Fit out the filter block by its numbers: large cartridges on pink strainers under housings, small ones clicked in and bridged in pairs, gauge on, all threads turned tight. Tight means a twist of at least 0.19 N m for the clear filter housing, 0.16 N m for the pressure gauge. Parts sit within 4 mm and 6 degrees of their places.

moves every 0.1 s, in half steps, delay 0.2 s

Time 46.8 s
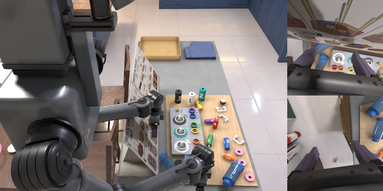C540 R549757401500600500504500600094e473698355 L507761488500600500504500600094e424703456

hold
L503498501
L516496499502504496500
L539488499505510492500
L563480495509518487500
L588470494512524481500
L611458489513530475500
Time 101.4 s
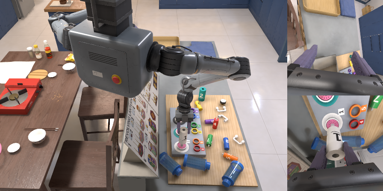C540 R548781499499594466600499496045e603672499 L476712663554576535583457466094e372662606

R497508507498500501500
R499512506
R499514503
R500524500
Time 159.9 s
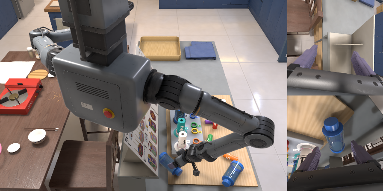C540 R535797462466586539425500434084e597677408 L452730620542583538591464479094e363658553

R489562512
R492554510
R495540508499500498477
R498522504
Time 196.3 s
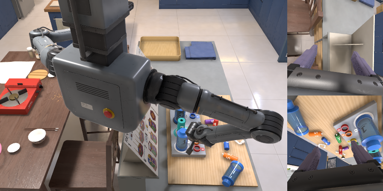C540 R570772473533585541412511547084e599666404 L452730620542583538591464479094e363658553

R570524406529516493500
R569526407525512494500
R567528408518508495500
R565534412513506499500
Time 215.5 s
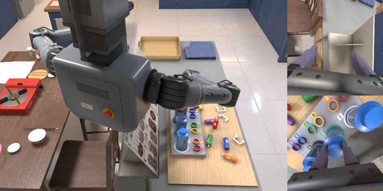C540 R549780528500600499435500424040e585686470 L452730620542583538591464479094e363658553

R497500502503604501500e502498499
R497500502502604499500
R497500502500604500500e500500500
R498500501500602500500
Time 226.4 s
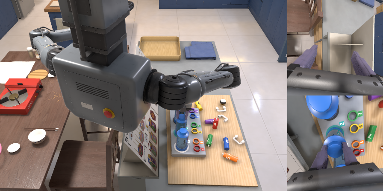C540 R549780529501600501598499479040e586670479 L452730620542583538591464479094e363658553

R496500498500610504500
R496500498500612504500
R496500498502612503500e502512489
R494500499502612503500
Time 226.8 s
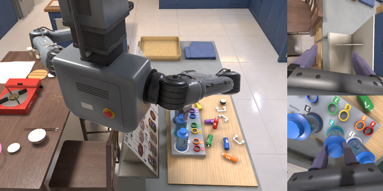C540 R549781528501600500551500414040e586675476 L452730620542583538591464479094e363658553

R494500499502612503500
R494500499504612502500
R496500500503612501500
R496500500503612501500e499520487
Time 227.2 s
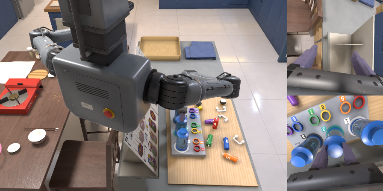C540 R549781528501600499470500404040e586679474 L452730620542583538591464479094e363658553

R496500500503612501500
R497500502503610501500
R497500502503612501500
R497500502502612499500
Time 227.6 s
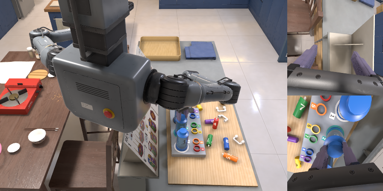C540 R549781528500600500409500458040e585684471 L452730620542583538591464479094e363658553

R497500502500610500500e495516492
R498500501500600500500
R499500503500584500500
R499500503500548500500
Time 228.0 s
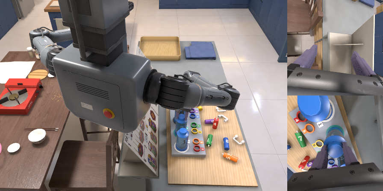C540 R549781528500600500407500538040e584689468 L452730620542583538591464479094e363658552

R499500503500516500500
hold
hold
R501500502500500500510
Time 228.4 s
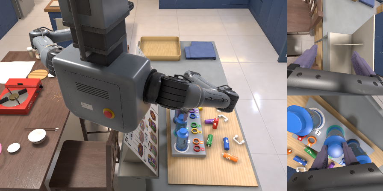C540 R549781528500600500429500571040e583691467 L452730620542583538591464479094e363658552

hold
hold
R500500500
R499500498500482500500
R500500500500450500500
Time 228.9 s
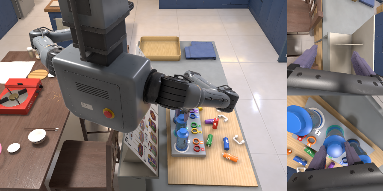C540 R549781528500600500429500571050e583691467 L452730620542583538591464479094e363658553

R500500500500422500500
R500500500502406499500
R500500500502398499500e507476512
R500500500500394500500
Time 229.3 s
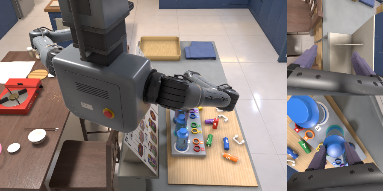C540 R549781528500600500410500543050e584689468 L452730620542583538591464479094e363658553

R501500502500394500500
R500500500499396498500
R502500499499394498500
R500500500500394500500e506476513
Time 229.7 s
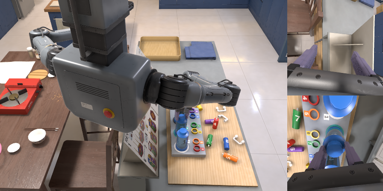C540 R549781528500600501406500466050e585685470 L452730620542583538591464479094e363658553

R500500500500396500500
R500498500500396500500
R497498499500394500500
R500500500502394499500e501474513
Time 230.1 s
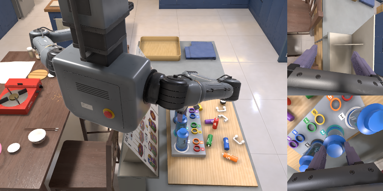C540 R549781528500600500458500409050e586680473 L452730620542583538591464479094e363658553

R500500500502396499500
R501500502500396500500
R500500500500394500500
R500500500500394500500
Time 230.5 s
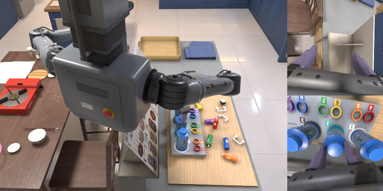C540 R549781528500600501536501407050e586675476 L452730620542583538591464479094e363658552

R500500500500394500500e495470522
R500500500502394499500
R500498500502396499500
R501500497499396498500
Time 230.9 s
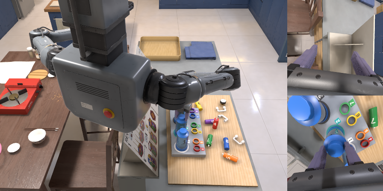C540 R549781528500600500592500461050e586670480 L452730620542583538591464479094e363658553

R500500500499394498500
R501500502500394500500
R500500500500402500485e497488507
R500500500500412500500e500500500
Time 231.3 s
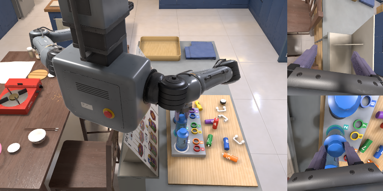C540 R549781528500600501592499539050e584664483 L452730620542583538591464479094e363658553

Re505514490
R500500500500518500500
R499500498500568500500
R499500498500592500500
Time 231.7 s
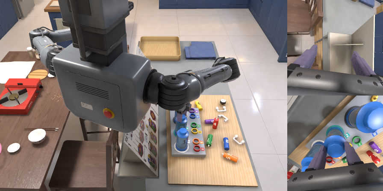C540 R549781528500600501554500584045e584664484 L452730620542583538591464479094e363658552

R499500498500600500500
R499500498501604502495
R499500498501604502500
R498500497499602503500
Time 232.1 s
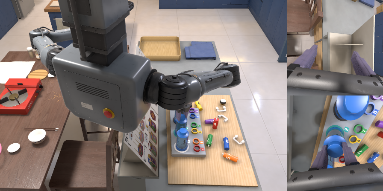C540 R549781528500600501593499538040e586669480 L452730620542583538591464479094e363658553

R498500497499602503500e501520487
R496500498499604503500
R496500498499604503500
R496500498499604503500e501516487
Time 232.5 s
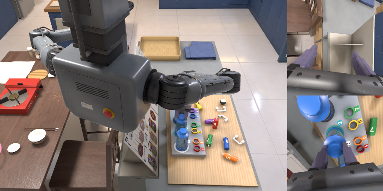C540 R549781528501600501593500463040e586674477 L452730620542583538591464479094e363658553

R496500498500604504500
R496500498502602503500e501516487
R496500498501604502500
R496500500501604502500
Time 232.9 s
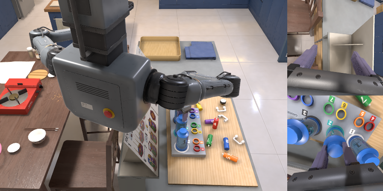C540 R549781528501600500540500408040e586678474 L452730620542583538591464479094e363658553

R496500500502604503500
R496500500504602502500
R496500500503596501500
R496500500503588501500e499514491
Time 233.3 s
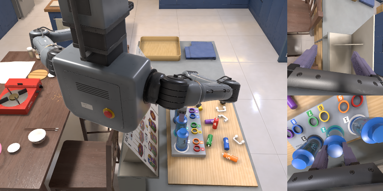C540 R549781528500600500465500406040e585683472 L452730620542583538591464479094e363658553

R496500500503578501500
R497500502501570502500
R498500501500566500500
R497502499500568500500
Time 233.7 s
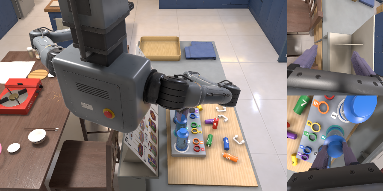C540 R549781528500600500416500446041e585686470 L452730620542583538591464479094e363658553

R497502499500566500500e497508495
R498502497498564501500e499500498
R498502497498552501500
R497502499500528500500
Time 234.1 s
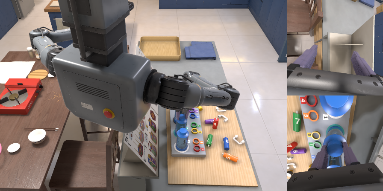C540 R549781528500600501401500489041e584689468 L452730620542583538591464479094e363658552

hold
hold
R499502498498504501510
hold
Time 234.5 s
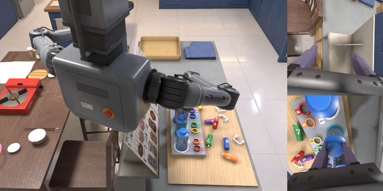C540 R549781528501600501401500510040e584689468 L452730620542583538591464479094e363658553

R497502499501504502500
hold
hold
hold
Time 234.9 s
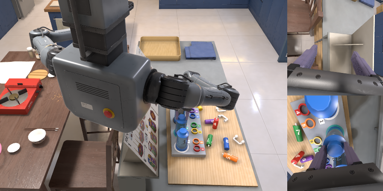C540 R549781528500600501401500511050e584689468 L452730620542583538591464479094e363658553

hold
hold
R500474500e511474510
R503446501502500499500e525446513
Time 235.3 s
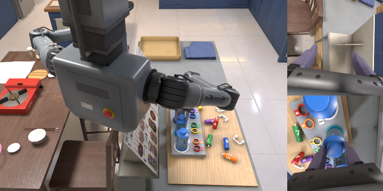C540 R549781528500600501401500512050e584689468 L452730620542583538591464479094e363658553

R525430506509498499500e538438493
R546432509516496499496e543452463
R573464515522494498500e542470440
R597504522525494498500e538482429
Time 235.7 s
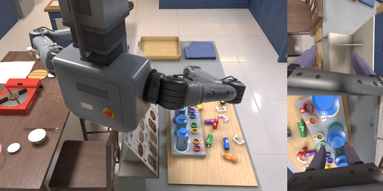C540 R552770529500600506401500511050e589680468 L452730620542583538591464479094e363658552

R610524520523494499500
R613528521522494498500
R613530521519496497500
R610530520515498498500
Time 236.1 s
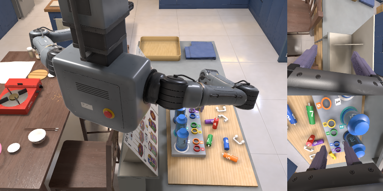C540 R573770533501597523400499507046e597675455 L452730620542583538591464479094e363658552

R609532519511498498500
R604538519509498499500
R580554518
R550570516502500499500
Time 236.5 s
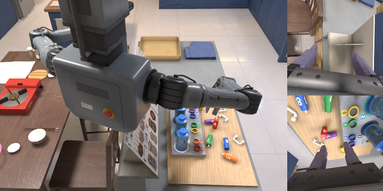C540 R597777538501595532400500505046e598676449 L452730620542583538591464479094e363658552

R523566514e475528539
R508550509
R502526506
hold
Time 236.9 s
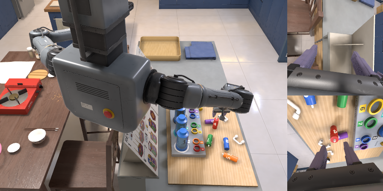C540 R607790541501594534400500504046e594682456 L452730620542583538591464479094e363658553

R499502498
hold
hold
hold
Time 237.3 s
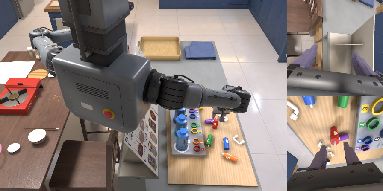C540 R607792541502594534400500504046e592684458 L452730620542583538591464479094e363658553

R500520504502500499500
R503542508
R499554510
R500556512
R500548512
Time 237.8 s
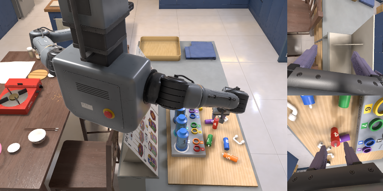C540 R607797542502594534400500504046e590686460 L452730620542583538591464479094e363658553

R500536507
R502520503
hold
hold
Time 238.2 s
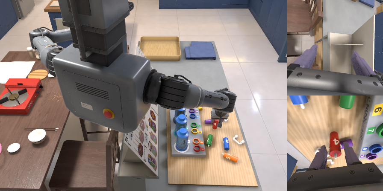C540 R607807544502594534400500504046e581693468 L452730620542583538591464479094e363658553

R500500500500500500460
R500500500500500500460
R500502500500500500460
hold
R500500500500500500462
